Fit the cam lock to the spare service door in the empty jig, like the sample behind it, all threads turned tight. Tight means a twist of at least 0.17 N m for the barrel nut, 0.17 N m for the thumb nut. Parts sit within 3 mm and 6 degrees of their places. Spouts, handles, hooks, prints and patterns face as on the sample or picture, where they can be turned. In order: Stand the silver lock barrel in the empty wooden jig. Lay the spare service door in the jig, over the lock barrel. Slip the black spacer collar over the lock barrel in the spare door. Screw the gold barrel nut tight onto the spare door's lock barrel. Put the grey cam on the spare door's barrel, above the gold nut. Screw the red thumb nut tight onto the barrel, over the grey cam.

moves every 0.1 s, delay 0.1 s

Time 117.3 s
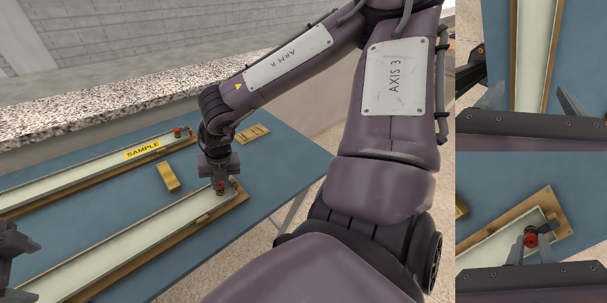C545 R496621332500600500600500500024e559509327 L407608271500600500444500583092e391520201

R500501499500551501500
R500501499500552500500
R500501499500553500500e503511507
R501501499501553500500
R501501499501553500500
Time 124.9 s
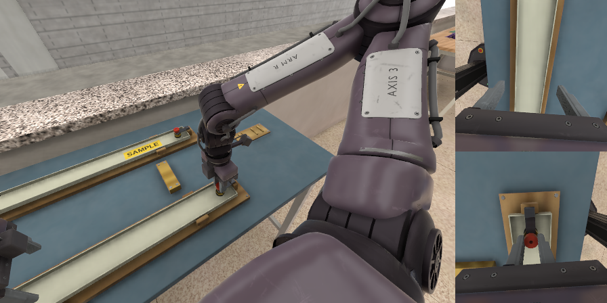C545 R496622332500600500543500410022e562515330 L407607271500600500444500583092e391520201

R501501499500554500500
R501501499500553500500
R501501499500553500500
R501501499500553500500e500509505
R501501499500553500500
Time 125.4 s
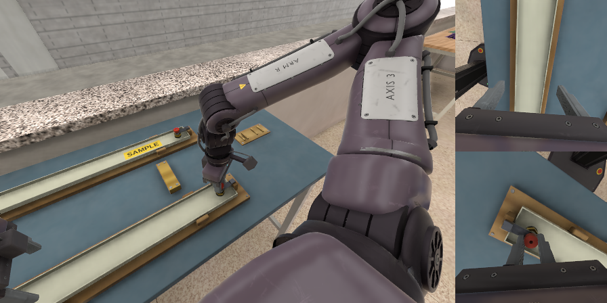C545 R496622332500600500447500415022e564519332 L407608271500600500444500583092e391520201

R501501499500553500500
R501501499500553500500
R501501499500553500500e499508504
R501501499500553500500
R501501499500554500500
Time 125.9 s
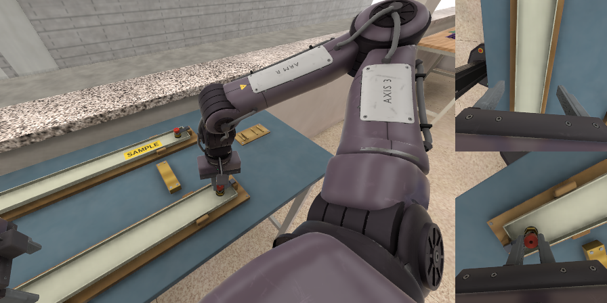C545 R496622332500600500400500498022e565522333 L407608271500600500444500583092e391520201

R501501499500554500500e499506503
R501501499500553500500
R501501499500553500500
R501501499500553500500
R501501499499553500500e497498500
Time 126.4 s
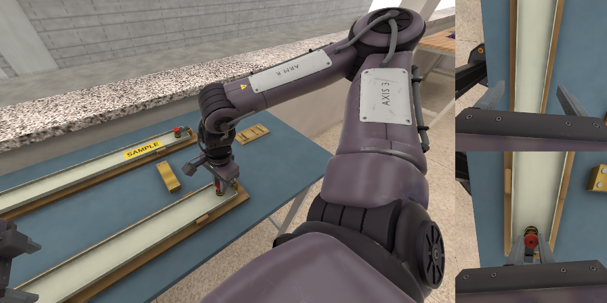C545 R496622332500600500445500583022e565524334 L407607271500600500444500583092e391520201

R501501499500553500500
R501501499500553500500
R501501499500553500500
R501501499500554500500
R501501499500554500500e497500501
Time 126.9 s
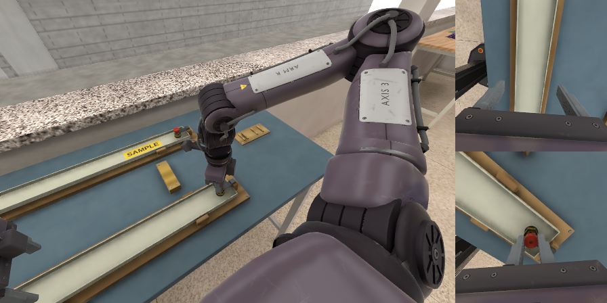C545 R496622332500600500540500592022e565525334 L407607271500600500444500583092e391520201

R501501499500553500500
R501501499500549500500
R501501499500531500500
R501501499500511500500
hold
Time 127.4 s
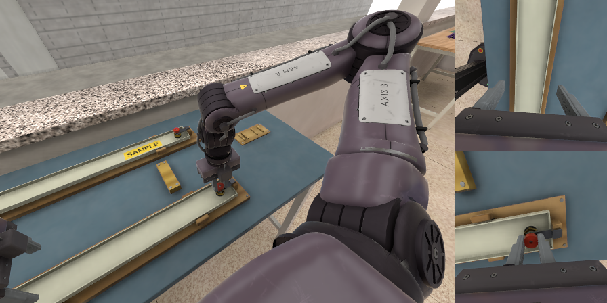C545 R496622332500600500588500547022e565525335 L407607271500600500444500583092e391520201

hold
R501500499500501500510
hold
R501500499500500500500
R501500499500496500500
R500499499500477500500
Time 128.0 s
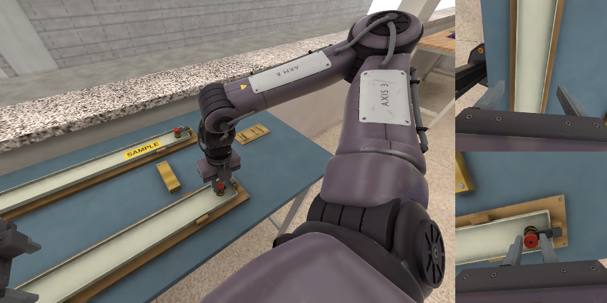C545 R497622331500600500588500548032e565525334 L407607271500600500444500583092e391520201

R500499499500456500500
R500499499500447500500
R500499499500445500500
R501499499500445500500
R501499499500444501500e498496498
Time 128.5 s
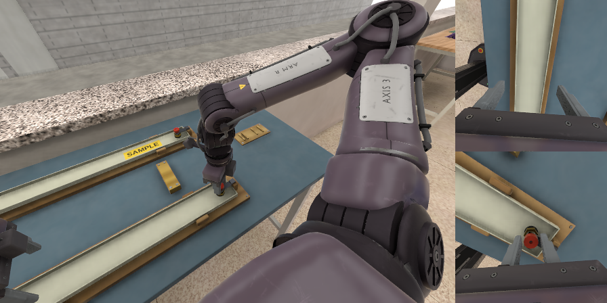C545 R496622331500600500512500599032e564521333 L407607271500600500444500583092e391520201

R501499499500445501500
R500500499500445500500
R500500499501445500500e494494499
R500499499501445500500
R501499498500445500500
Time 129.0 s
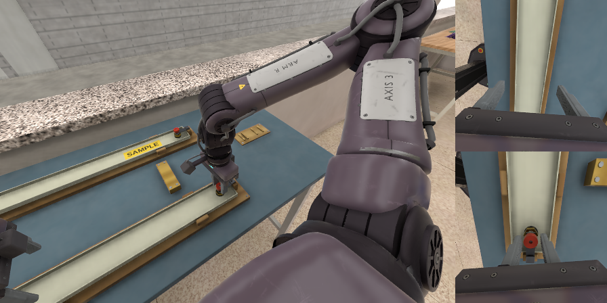C545 R496622332500600500420500560032e563518332 L407608271500600500444500583092e391520201

R501499499500444500500
R501499499500445500500
R501500499500445500500e495494498
R500500499500445500500
R500499499500445500500
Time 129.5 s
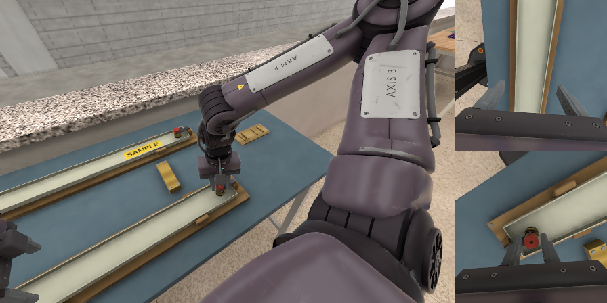C545 R496622332500600500408500461032e561514330 L407608271500600500444500583092e391520201

R500499499500445500500
R501499499500445501500e499500500
R501499499500445501500e502505503
R501500499500445500500
R501500499500445500500e497500500
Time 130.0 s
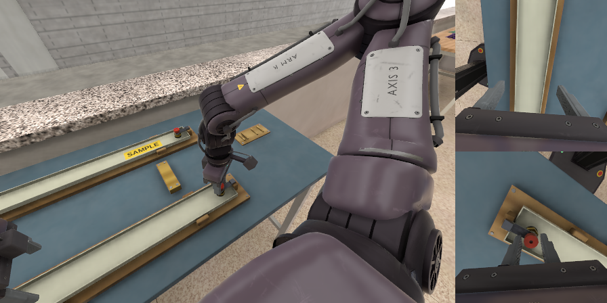C545 R496622331500600500487500401032e560512329 L407608271500600500444500583092e391520201

R500499499500445500500e500504502
R500499499500445500500
R501499499500445500500e496496499
R501499499500445500500e499502502
R501499499500445500500
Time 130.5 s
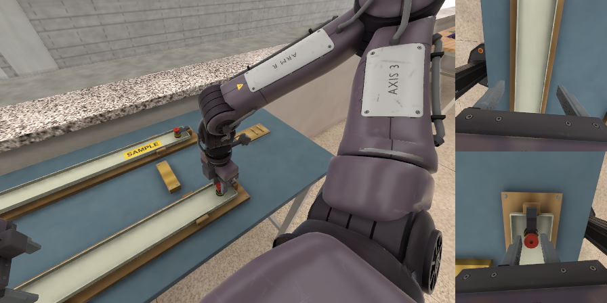C545 R497622332500600500579500439032e561512329 L407607271500600500444500583092e391520201

R500500499500445500500e495495499
R500499499500447500468
R501499499500460500500
R500499499500476500500
R501500499500489500500
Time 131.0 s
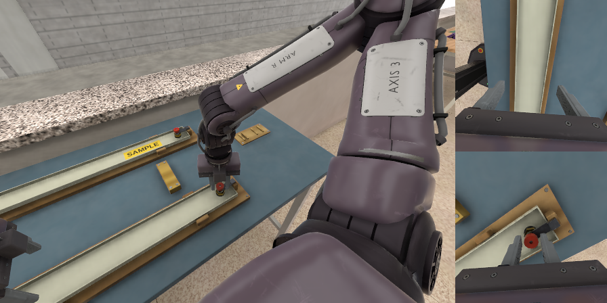C545 R496622332500600500599500516025e559509327 L407608271500600500444500583092e391520201

R501500499500500500500
R501500499500522500500
R500501499500542500500
R500501499500551500500
R501501499500553500500e504512507
